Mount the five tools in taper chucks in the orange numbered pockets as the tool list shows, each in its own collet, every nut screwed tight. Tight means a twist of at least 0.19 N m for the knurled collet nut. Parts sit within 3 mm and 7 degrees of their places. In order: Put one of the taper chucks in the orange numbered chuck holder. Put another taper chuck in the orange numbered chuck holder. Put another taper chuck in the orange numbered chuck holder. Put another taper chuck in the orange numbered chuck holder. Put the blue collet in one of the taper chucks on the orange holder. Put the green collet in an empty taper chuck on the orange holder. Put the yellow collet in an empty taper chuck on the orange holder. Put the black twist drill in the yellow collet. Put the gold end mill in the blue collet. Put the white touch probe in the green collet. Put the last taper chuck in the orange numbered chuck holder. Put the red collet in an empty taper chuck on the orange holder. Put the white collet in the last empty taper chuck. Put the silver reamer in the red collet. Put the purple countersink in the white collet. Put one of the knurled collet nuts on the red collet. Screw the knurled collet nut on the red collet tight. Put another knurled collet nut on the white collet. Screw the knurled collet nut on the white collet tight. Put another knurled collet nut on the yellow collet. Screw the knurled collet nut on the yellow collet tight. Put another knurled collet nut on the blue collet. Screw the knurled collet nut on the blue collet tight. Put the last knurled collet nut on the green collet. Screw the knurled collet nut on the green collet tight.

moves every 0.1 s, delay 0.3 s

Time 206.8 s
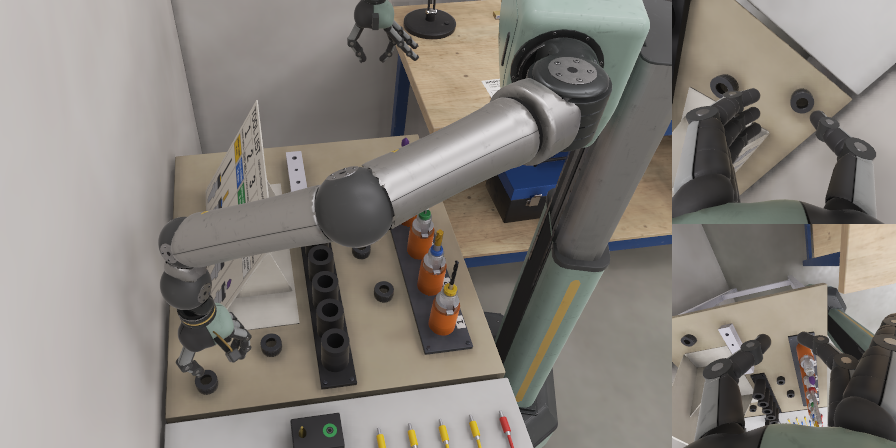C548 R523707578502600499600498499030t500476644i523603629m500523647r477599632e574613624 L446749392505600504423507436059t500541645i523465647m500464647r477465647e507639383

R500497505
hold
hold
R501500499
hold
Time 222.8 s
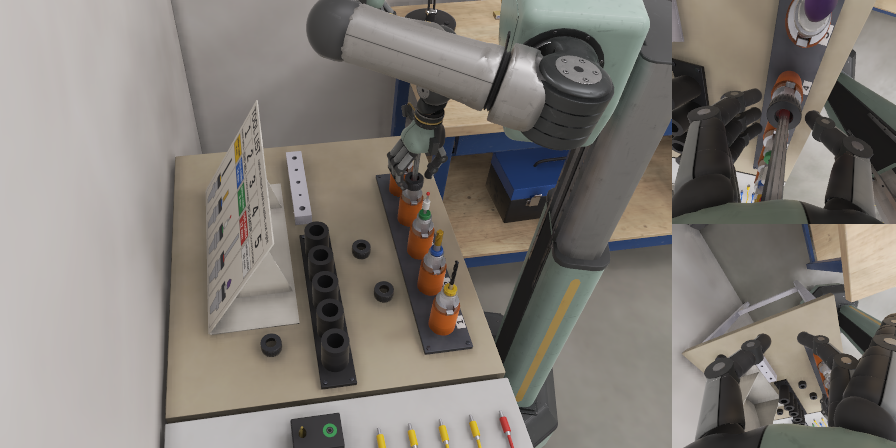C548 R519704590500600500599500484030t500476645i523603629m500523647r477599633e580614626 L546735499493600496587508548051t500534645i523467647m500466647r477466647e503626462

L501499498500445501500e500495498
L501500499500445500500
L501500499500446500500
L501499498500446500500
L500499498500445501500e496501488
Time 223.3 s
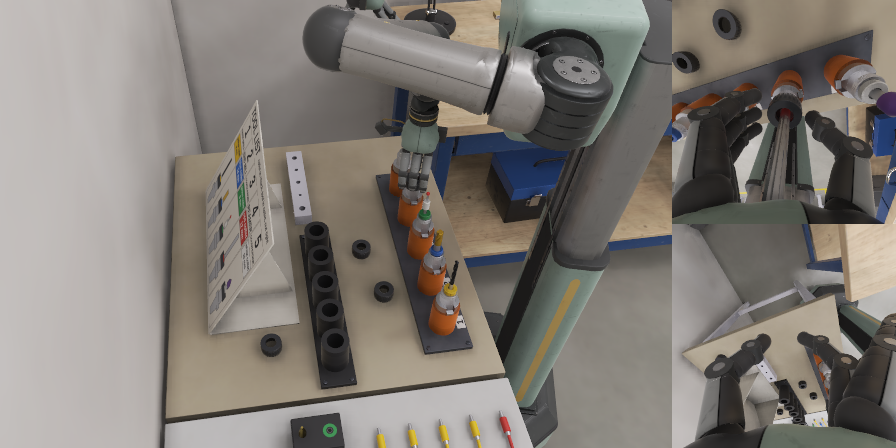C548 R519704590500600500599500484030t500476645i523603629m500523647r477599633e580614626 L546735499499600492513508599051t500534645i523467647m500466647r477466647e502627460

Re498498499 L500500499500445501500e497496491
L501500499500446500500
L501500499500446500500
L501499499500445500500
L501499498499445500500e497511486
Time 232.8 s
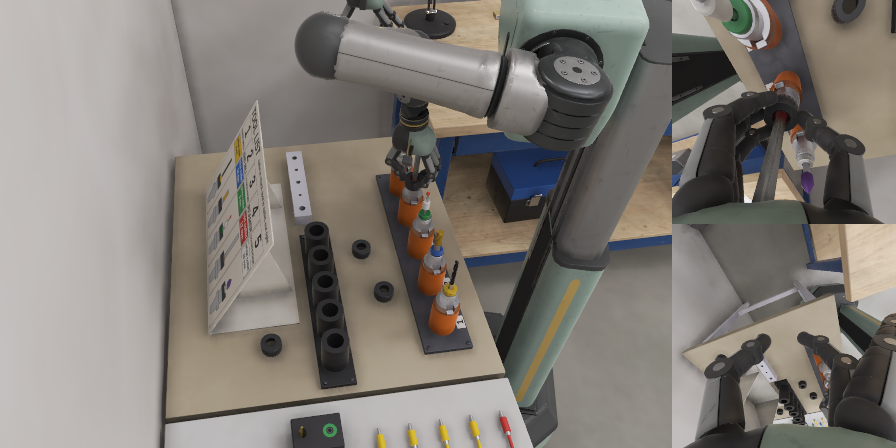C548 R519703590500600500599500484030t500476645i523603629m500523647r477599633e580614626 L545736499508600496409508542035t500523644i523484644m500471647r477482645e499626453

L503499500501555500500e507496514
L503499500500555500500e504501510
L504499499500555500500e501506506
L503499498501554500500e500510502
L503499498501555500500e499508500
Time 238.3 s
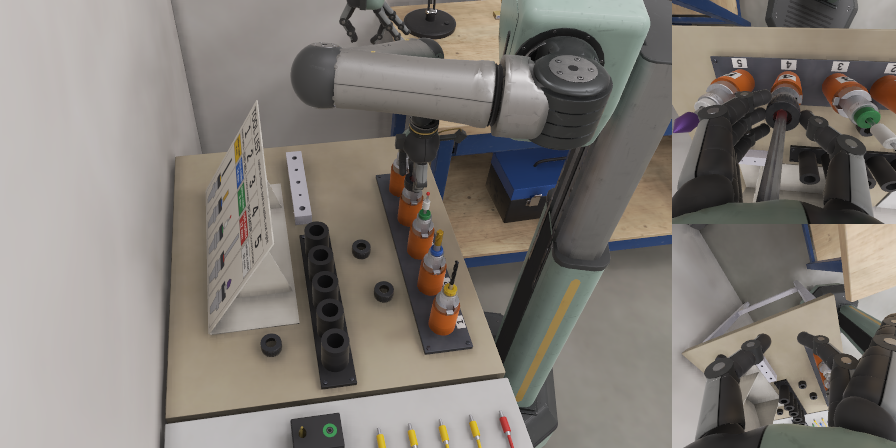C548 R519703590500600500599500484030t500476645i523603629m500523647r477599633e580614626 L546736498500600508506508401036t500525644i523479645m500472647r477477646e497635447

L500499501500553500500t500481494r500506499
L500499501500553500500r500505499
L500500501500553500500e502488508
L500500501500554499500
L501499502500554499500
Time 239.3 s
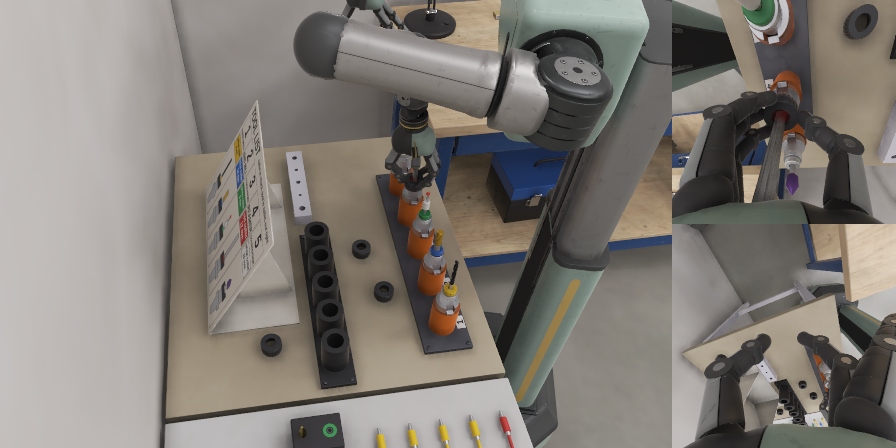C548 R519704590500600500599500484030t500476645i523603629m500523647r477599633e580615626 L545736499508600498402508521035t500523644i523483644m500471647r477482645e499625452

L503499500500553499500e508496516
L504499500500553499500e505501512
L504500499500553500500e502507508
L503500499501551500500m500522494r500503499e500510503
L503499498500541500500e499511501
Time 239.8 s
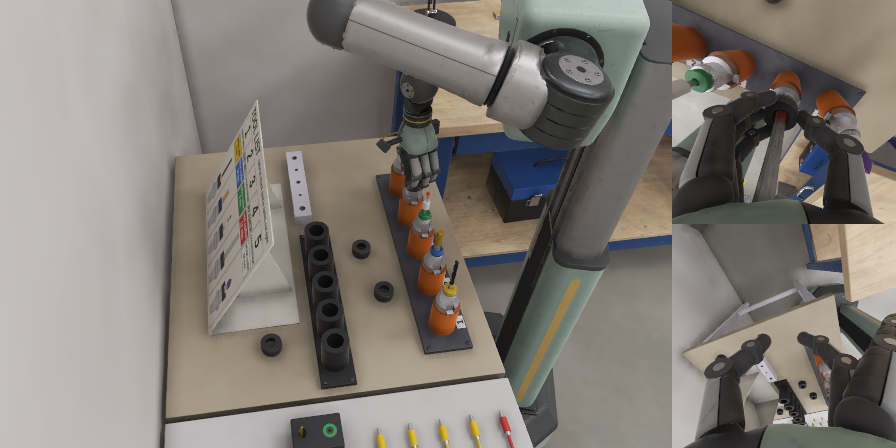C548 R519703590500600500599500484030t500476645i523603629m500523647r477599633e580614626 L546736500503600492466509594035t500523644i523483645m500470647r477482645e504619462

L502499498500529500500
L502500499500520500500
L501499499500514500500
L501499498500512500500
L501500498500512500500e498504498
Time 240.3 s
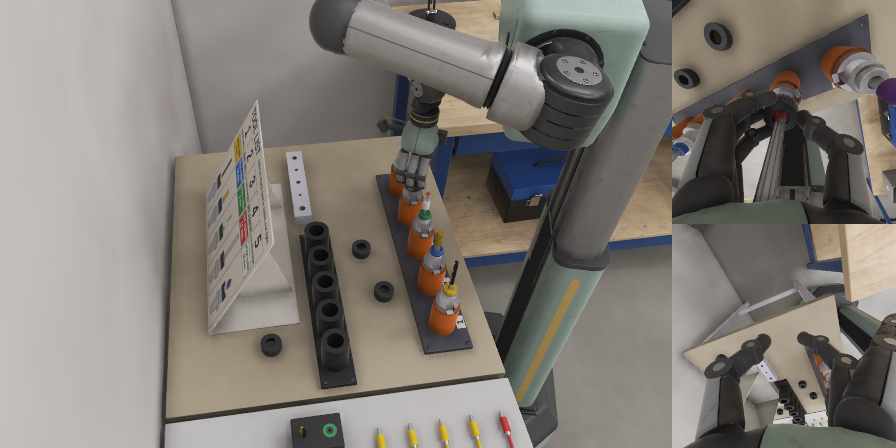C548 R519703590500600500599500484030t500476645i523603629m500523647r477599633e580614626 L546736500497600492540509591035t500523644i523483645m500470647r477482645e504623465

L501499498500512500500e496510495
L501499498500511500500
L501500498500509500500
L501500499500507500500
L501499499500505500500
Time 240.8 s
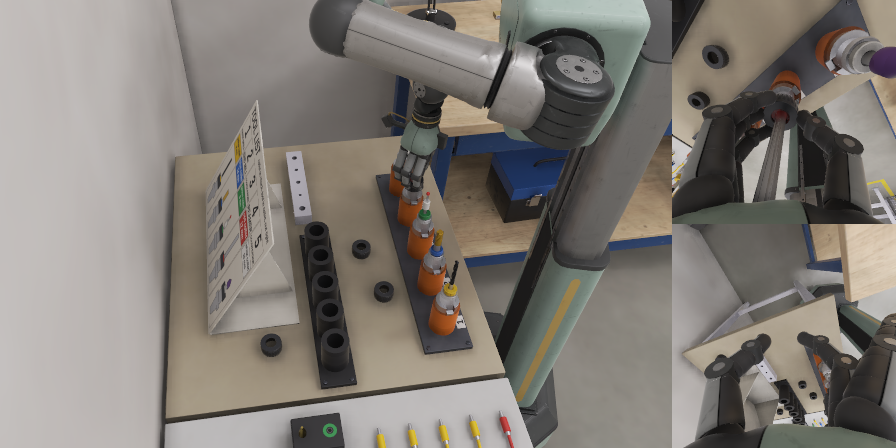C548 R519704590500600500599500484030t500476645i523603629m500523647r477599633e580614626 L547736500495600493560509580035t500523644i523483645m500470647r477482645e504624465

L501499499500505500500
L501500499500499500500
hold
hold
hold
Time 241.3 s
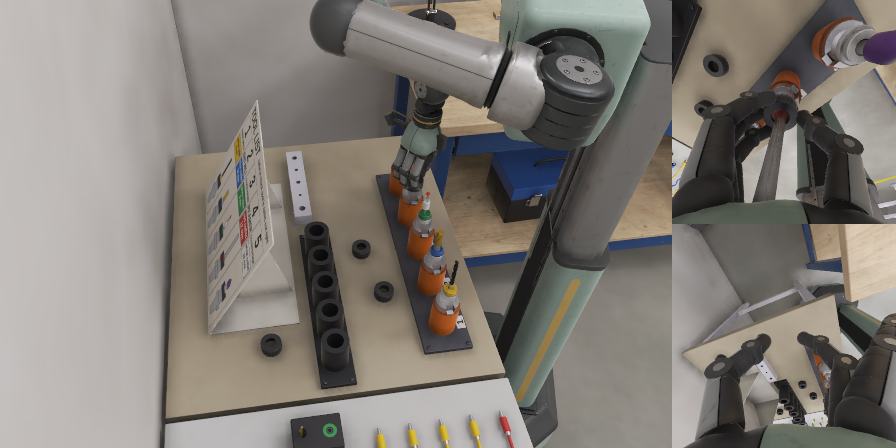C548 R519703590500600500599500484030t500476645i523603629m500523647r477599633e580614626 L547736500494600493566509574035t500523644i523482645m500470647r477482645e504624465

hold
L501499499500503500500
L501499499500504500500
L501500499500504500500
L501500499500504500500
Lt500482493i500506498m500523493r500502500
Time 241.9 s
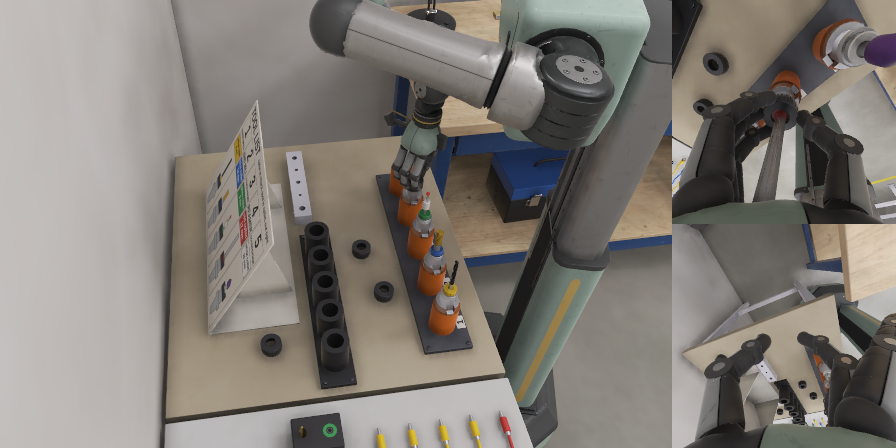C548 R519703590500600500599500484030t500476645i523603629m500523647r477599633e580614626 L547736500495600493566509575035t500523644i523482645m500470647r477482645e504624465

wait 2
L501499499t500491497i500503499m500512497r500501499
Lt500499500i500500501m500501500r500500499
Lt500501500i500499500m500499500r500499500
L500499499r500499500
L500499499t500501500i500499499m500499500r500498500
hold
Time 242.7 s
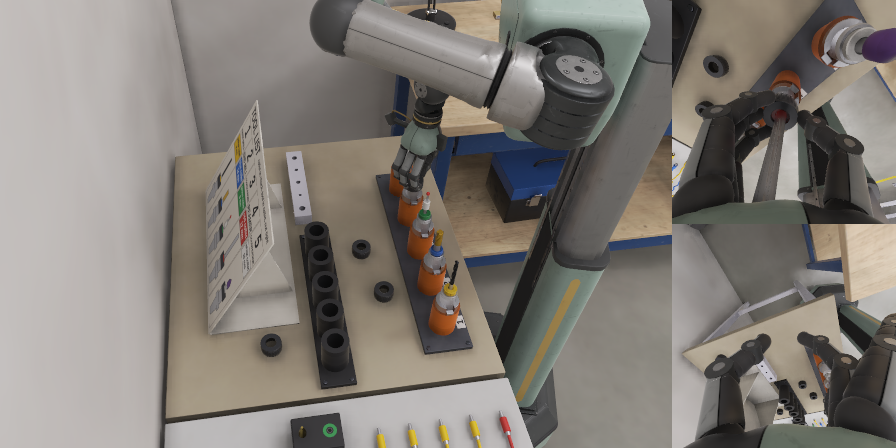C548 R519703590500600500599500484030t500476645i523603629m500523647r477599633e580614626 L547736500494600493568509573038t500524645i523481645m500469648r477482645e504624465

Lt500505500i500494500m500496500r500494500
L501497499t500510500i500488501m500493499r500487501
L501487499t500514499i500486501m500492499r500483501
L501475498t500509500i500489501m500495499r500488501
L501465499i500493501m500499500r500494501
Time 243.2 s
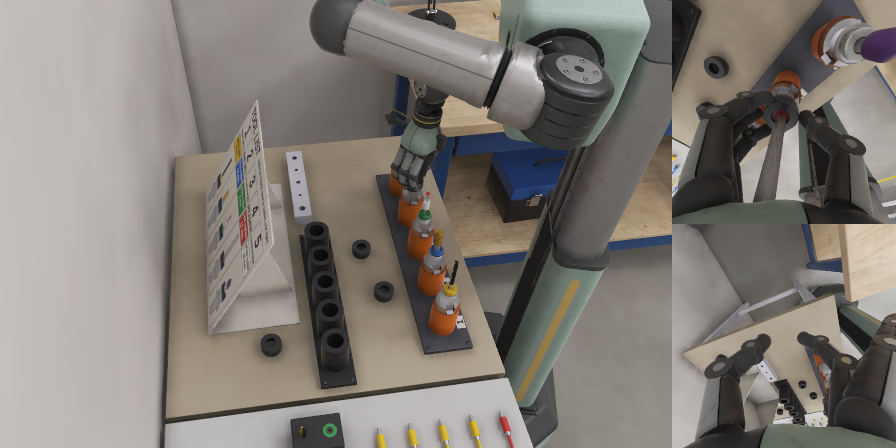C548 R519704590500600500599500484030t500476645i523603629m500523647r477599633e580614626 L547736500494600493568509572044t500527645i523478645m500466648r477477645e504623465

L501458498m500502500
L500456497500499500500m500503500
L499457494500496500500m500503500e505462483
L496468485500487500500e504463478
L491479475500477500500e498476468
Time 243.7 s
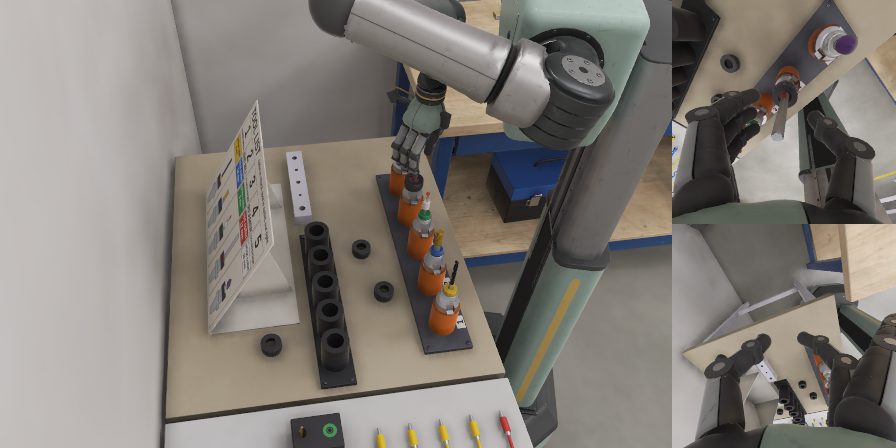C548 R519703590500600500599500484030t500476645i523603629m500523647r477599633e580614626 L547719500494600494568509572059t500537645i523465647m500461647r477463647e505613462

L487486466500470500500
L484489461500465500500
L484490459500463500500
L483491459500462500500
L483491461500462500500
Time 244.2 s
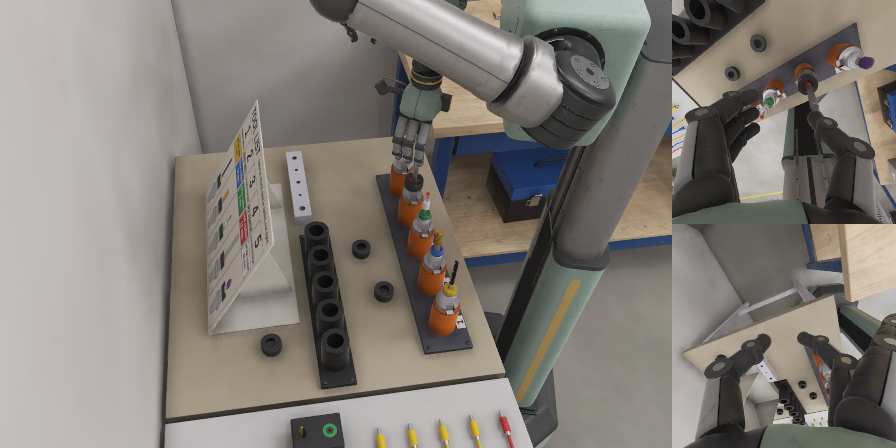C548 R519704590500600500599500484030t500476645i523603629m500523647r477599633e580614626 L542705488497600492536508593057t500538645i523464647m500463647r477463647e504598446

L481491461499461500500e507499439
L480493462499462500500e507512439
L480494462500463500500e509524437
L479495461500462500500e520506444
L478495462499462500500e529484453
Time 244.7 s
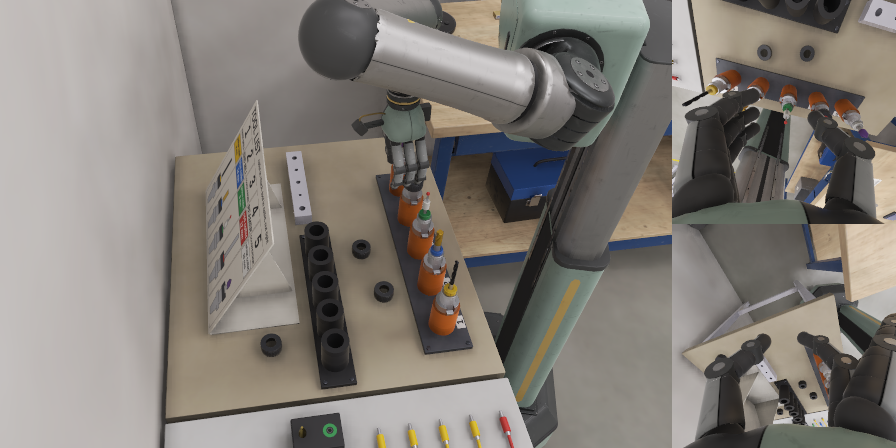C548 R519703590500600500599500484030t500476645i523603629m500523647r477599633e580614626 L531700466503600493464508593057t500538645i523464647m500463647r477463647e503598413

L477495464499462501500e529489458
L477496466499462501500e525505459
L475497466500462500500e524512462
L473498466500462500500
L473500466499462501500
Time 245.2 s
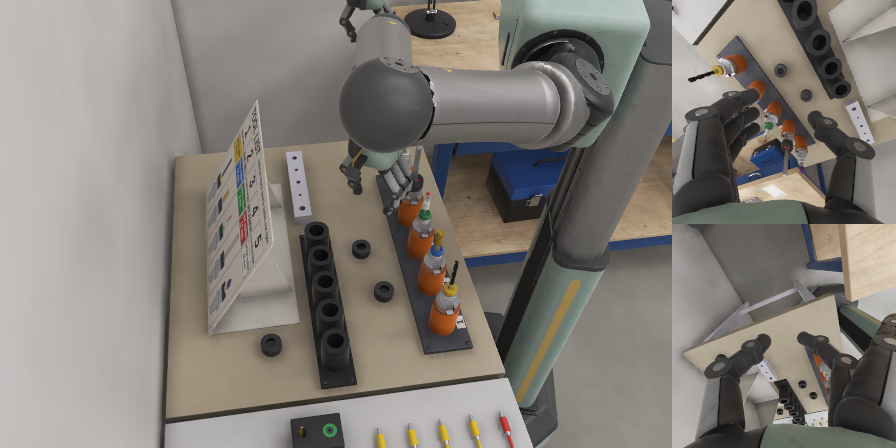C548 R519703590500600500599500484030t500476645i523603629m500523647r477599633e580614626 L518698446507600497411508545057t500538645i523464647m500463647r477463647e515599382

L473501467499462501500
L472500468499462501500
L472501469499462500500e513509487
L471502470499462500500e510507490
L470502471499462501500e507507493
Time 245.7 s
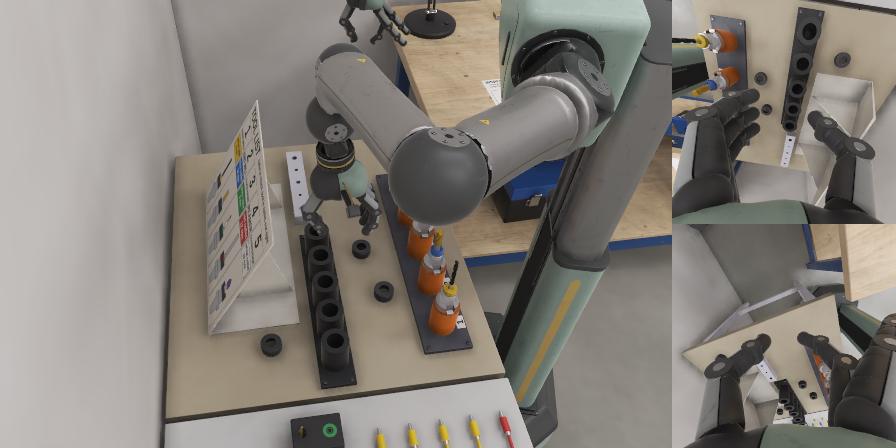C548 R519703590500600500599500484030t500476645i523603629m500523647r477599633e580614626 L502698428508600503404508473057t500538645i523464647m500463647r477463647e528607363

L469504471499462501500e503507496
L468505472499462501500e500506498
L469505474499464500500
L470507475499465500500
L476513480499472501500
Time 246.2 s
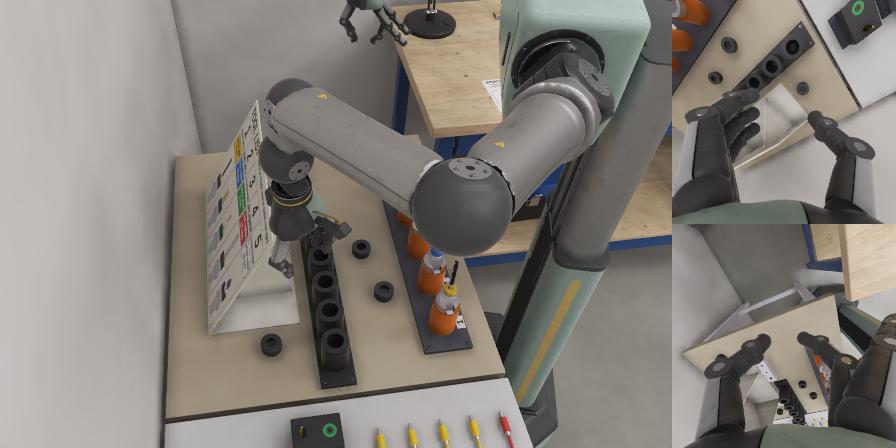C548 R519703590500600500599500484030t500476645i523603629m500523647r477599633e580614626 L483700410504600506453508412057t500538645i523464647m500463647r477463647e534613357

L483521486499480501500
L492533493500489501500
L498542498
L501547499
L502549500
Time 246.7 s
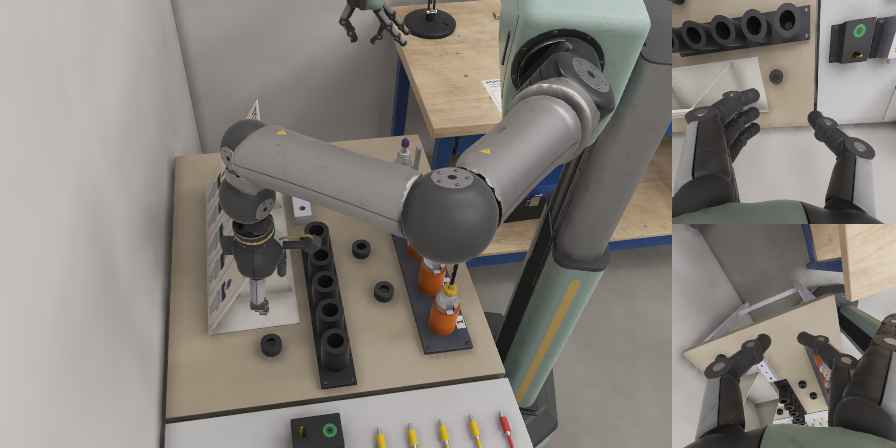C548 R519703590500600500599500484030t500476645i523603629m500523647r477599633e580614626 L471708401501600507497507400057t500538645i523464647m500463647r477463647e531616358

L502549500e490524506
L501545500
L502528500
hold
L502499500
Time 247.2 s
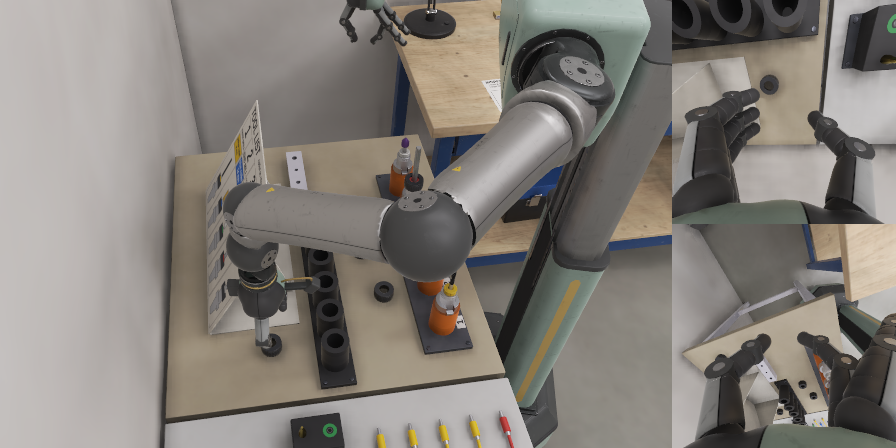C548 R519703590500600500599500484030t500476645i523603629m500523647r477599633e580614626 L471735400501600507498507400057t500538645i523464647m500463647r477463647e527627360

hold
hold
hold
L500500501
hold
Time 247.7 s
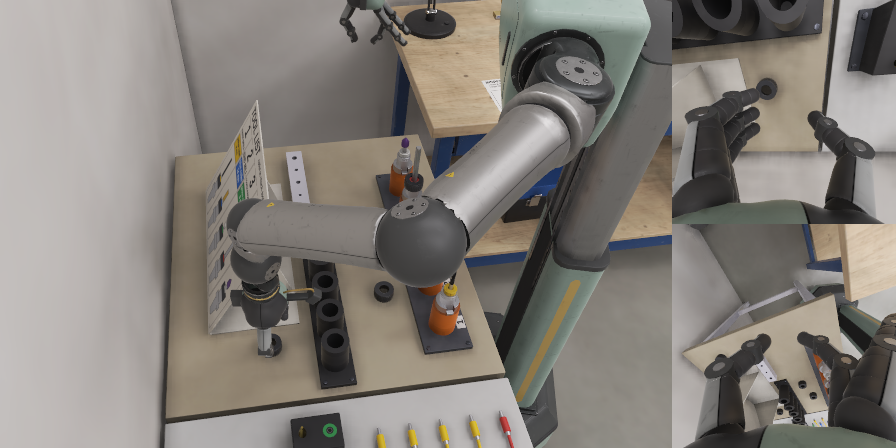C548 R519703590500600500599500484030t500476645i523603629m500523647r477599633e580614626 L471739400500600507498507400057t500538645i523464647m500463647r477463647e526630361

hold
hold
L501520501
L501540503
L500541509
L498532516
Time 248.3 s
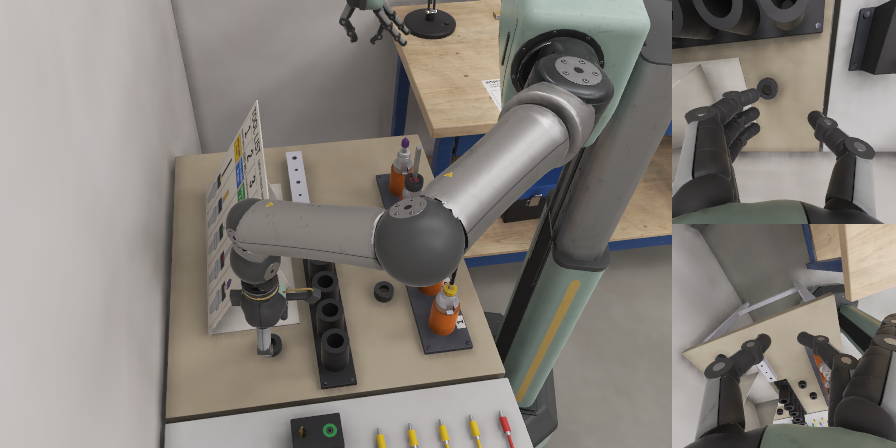C548 R519703590500600500599500484030t500476645i523603629m500523647r477599633e580614626 L471739401500600507498507400057t500538645i523464647m500463647r477463647e525630361

L498521519
L499511517
L500504510
hold
L501499500500500500500
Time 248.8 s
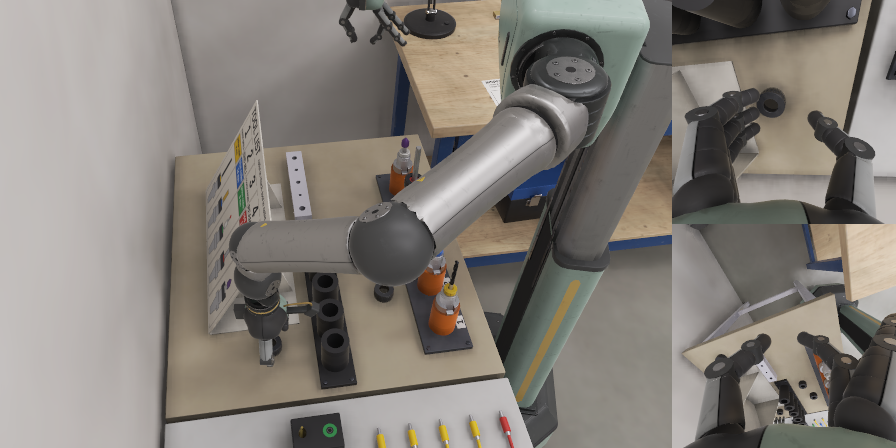C548 R519703590500600500599500485030t500476645i523603629m500523647r477599633e580614626 L470758408501600507497507400057t500538645i523464647m500463647r477463647e517640369

L501499499
hold
hold
hold
L500508503
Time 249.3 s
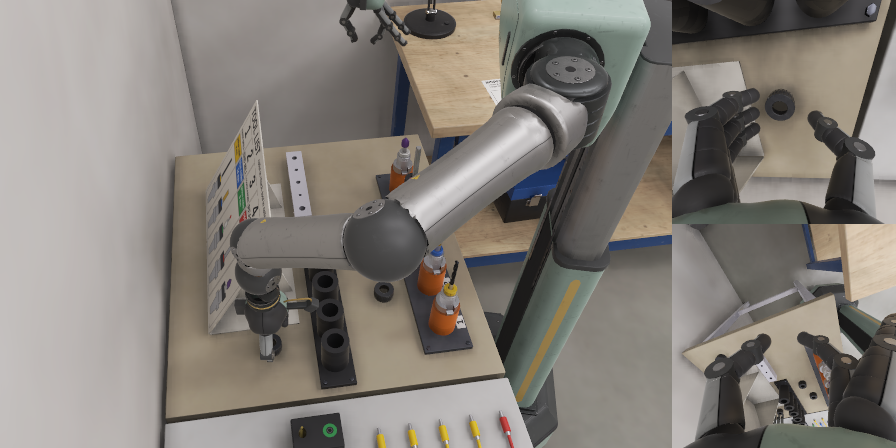C548 R519703590500600500599500484030t500476645i523603629m500523647r477599633e580614626 L470759410501600507498507400057t500538645i523464647m500463647r477463647e517640370

L499517506t500498500i500502500m500502500r500502500e490508513
L499519504t500495500i500505500m500505500r500505500
L499515502t500491500i500509500m500509500r500509500
L501508500t500489500i500511500m500511500r500511500
Lt500488500i500512500m500512500r500512500
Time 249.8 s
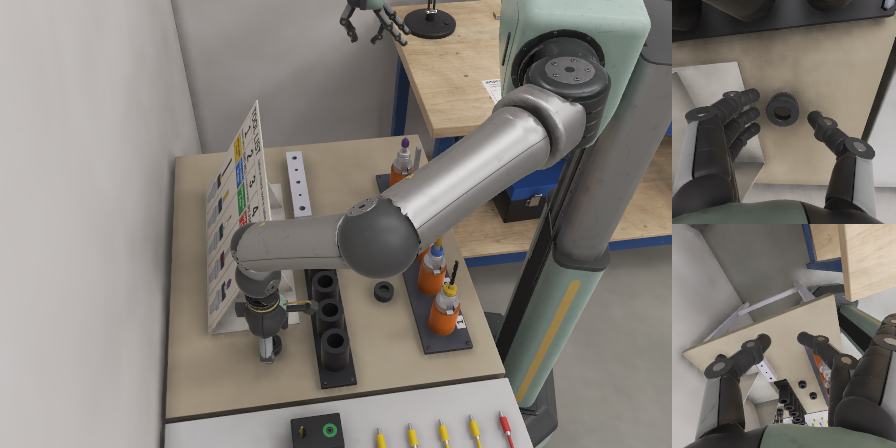C548 R519703590500600500599500484030t500476645i523603629m500523647r477599633e580614626 L469764411501600507497507400056t500537645i523465647m500464647r477464647e515642372

Lt500488500i500511500m500512500r500512500
Lt500493498i500502499m500504498r500502499
Lt500486495i500503498m500509497r500503498
Lt500480491i500505497m500514495r500504497
hold
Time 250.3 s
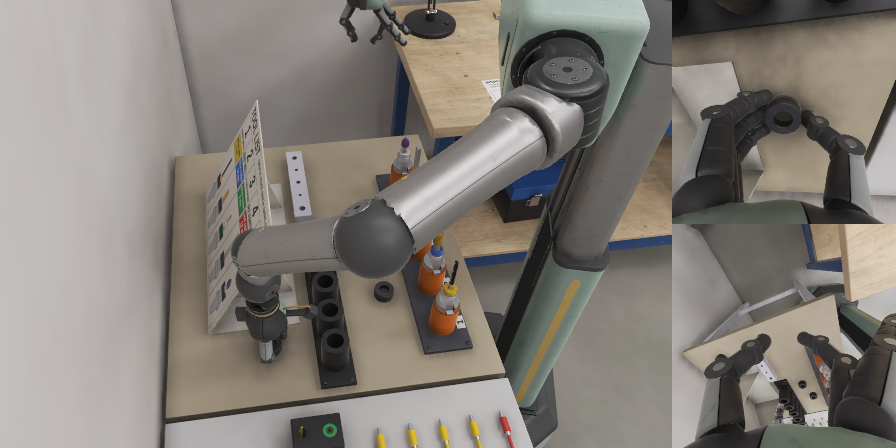C548 R519703590500600500599500484030t500476645i523603629m500523647r477599633e580614626 L469767411501600507498507400037t500527646i523480647m500473648r477479647e514644374

L501499500t500480493i500509498m500522494r500508498
Lm500523494
hold
L501497499r500505499
L501489496
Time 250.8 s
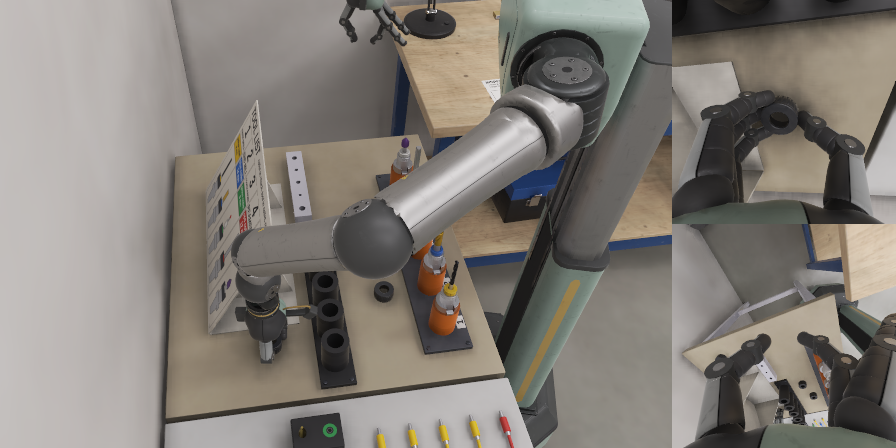C548 R519703590500600500599500484030t500476645i523603629m500523647r477599633e580614626 L469767411501600507498507400036t500523644i523482645m500470647r477482645e514644374

L502479492
L504473485
L505470479
L504467480
L503465485
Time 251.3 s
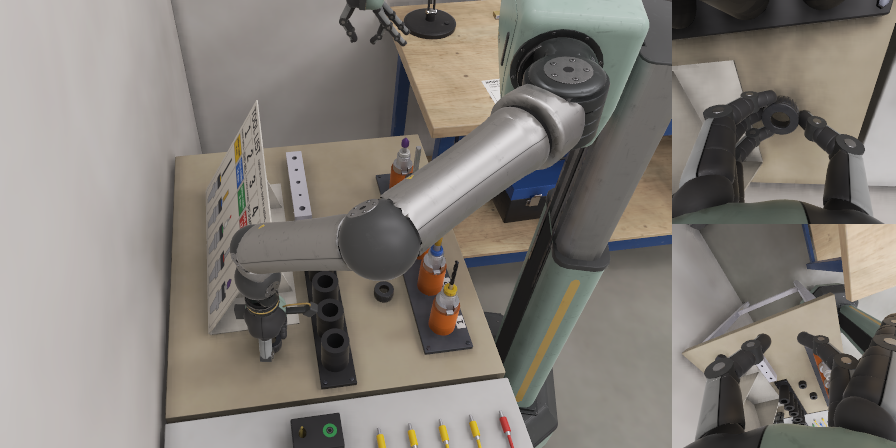C548 R519703590500600500599500484030t500476645i523603629m500523647r477599633e580614626 L469760408500600507498507400035t500524644i523483645m500471647r477483645e517640369

Re497499499 L502462492e509482491
L501461498e507483494
L500461500e505485497
L501461500e505486497
L501461500e505485497
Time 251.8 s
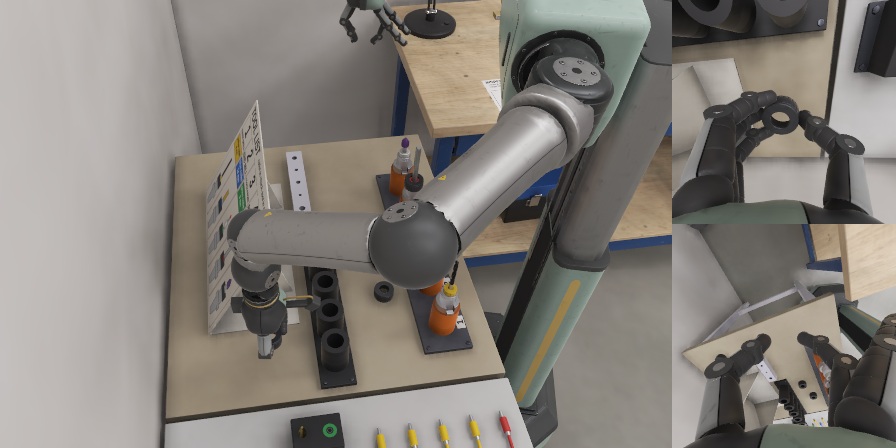C548 R519703590500600500599500484030t500476645i523603629m500523647r477599633e580614626 L470743401500600507498507400035t500524644i523483645m500471647r477483645e524632362

L501462500e505486497
L501461500
L502460502
L504460506
L508461513i500505498m500522493e501483502
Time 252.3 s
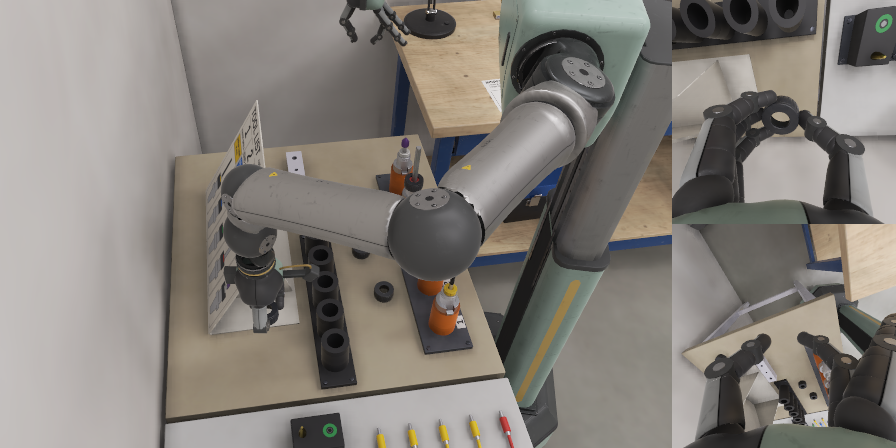C548 R519703590500600500599500484030t500476645i523603629m500523647r477599633e580614626 L470722401500600507498507400035t500524644i523483645m500471647r477483645e529624359

L516467526e499478505
L524472538e496480508
L528475546e493479511
L530477549e490478514
L532479552e487477518
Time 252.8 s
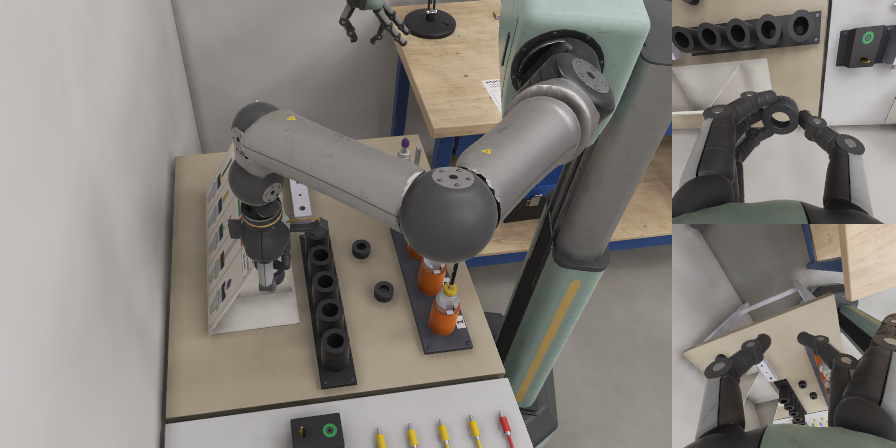C548 R519703590500600500599500484030t500476645i523603629m500523647r477599633e580615626 L477701412500600507498507400035t500524644i523483645m500471647r477483645e531614359

L532483552e486475522
L532487552501499500500e484476527
L532490553e480481531
L532494554e477485536
L533499554e475487542
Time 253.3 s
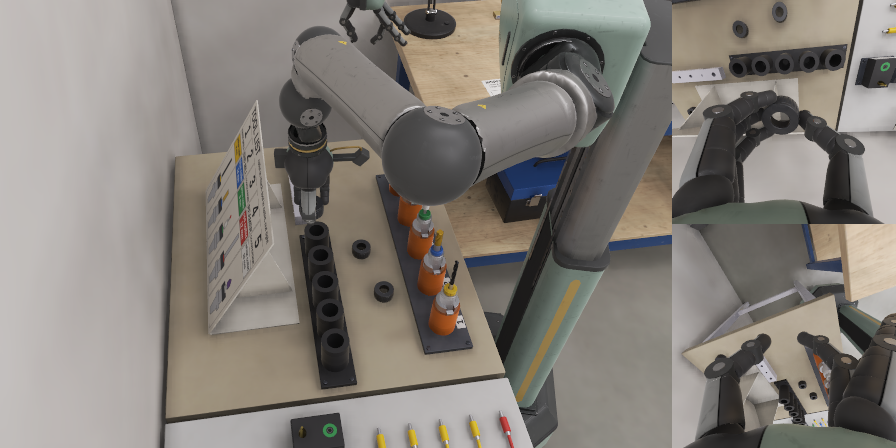C548 R519703590500600500599500484030t500476645i523603629m500523647r477599633e580614626 L492691437500600507498507400035t500524644i523483645m500471647r477483645e526603367

L533502554e474490546
L533505554
L532510553
L531513551
L531516551502500500500
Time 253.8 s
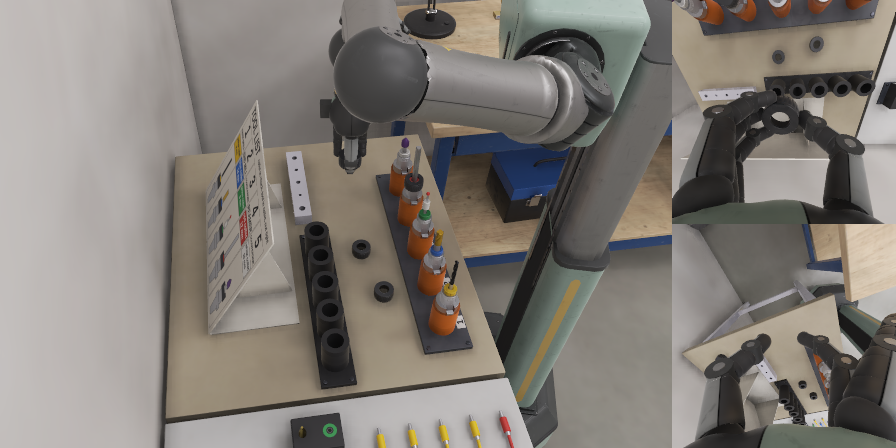C548 R519703590500600500599500484030t500476645i523603629m500523647r477599633e580614626 L510690467500600507499507400035t500524644i523483645m500471647r477483645e514594388

L531519550
L531523549
L530526548501499500500
L529527545e501520562
L527527542e506520557
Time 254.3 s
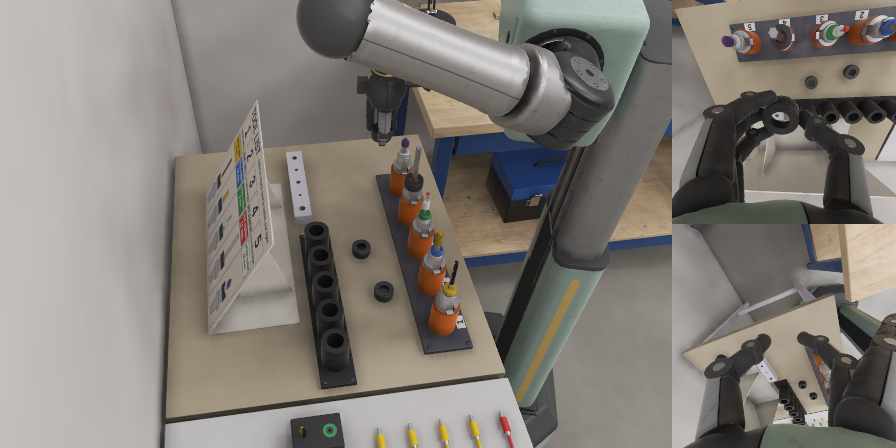C548 R519704590500600500599500484030t500476645i523603629m500523647r477599633e580614626 L527700496500600508499508400035t500524644i523483645m500471647r477483645e502597423

L522526534e507521546
L517524526e507521536
L510519515e504516521
L505516506e502513512
L502509501e500507504
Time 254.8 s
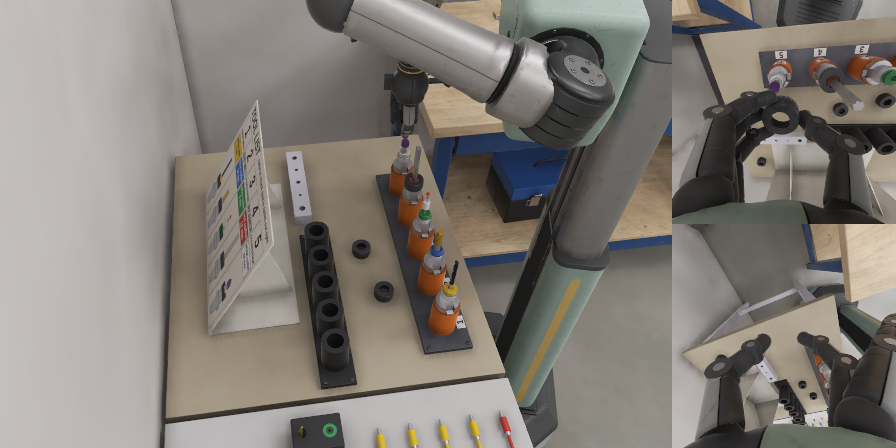C548 R519704591500600500599500484030t500476645i523603629m500523647r477599633e580614626 L541715519500600508500508400035t500524644i523483645m500471647r477483645e504608456

Le500502501
L501499499501500500500
L501498499
hold
hold
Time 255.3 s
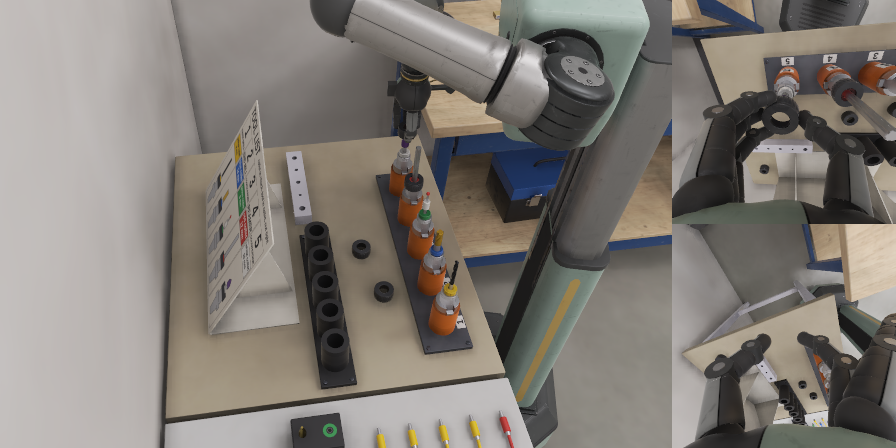C548 R519703590500600500599500485030t500476645i523603629m500523647r477599633e580614626 L543721522500600509500509400035t500524644i523483645m500471647r477483645e505614463

hold
hold
L501499497
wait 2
Lt500481493i500504499m500523492r500505498
hold
L501500499
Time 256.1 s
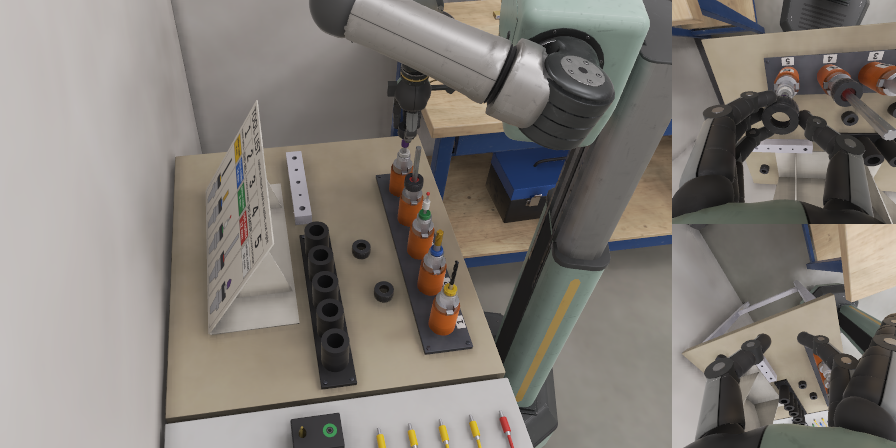C548 R519703590500600500599500484030t500476645i523603629m500523647r477599633e580614626 L543721522500600510500510400035t500524644i523483645m500471647r477483645e505614462

L501507499
L501515499
L501520499
L501522499
L501517499
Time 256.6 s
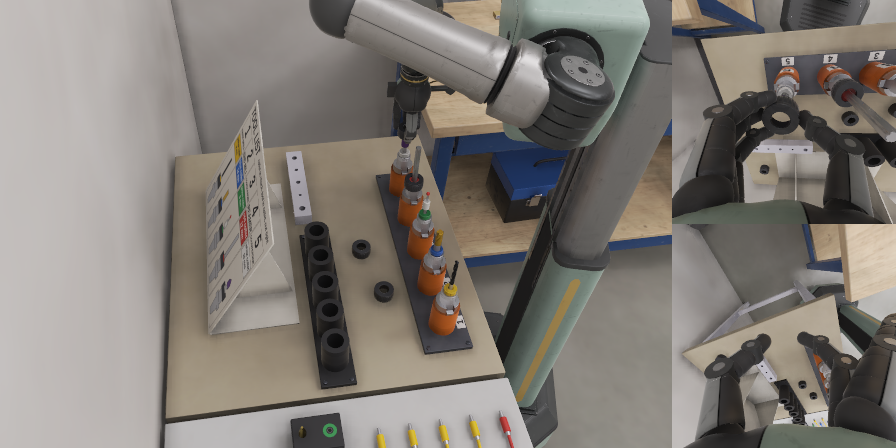C548 R519703590500600500599500484030t500476645i523603629m500523647r477599633e580614626 L543722522501600509500509400035t500524644i523483645m500471647r477483644e505615463

L501511499501500499500
L501505499
L501501498500500500500
hold
hold
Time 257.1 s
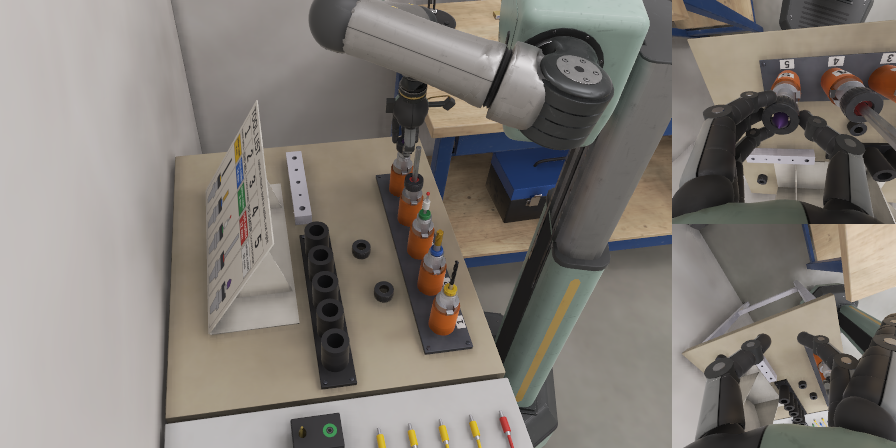C548 R519704590500600500599500484030t500476645i523603629m500523647r477599633e580614626 L543732523501600510500510400035t500524644i523483645m500471647r477483644e504622464

hold
L500503499499500500500
L500508500e501503504
L500509500499500499500e502505505
L500508499e502505504
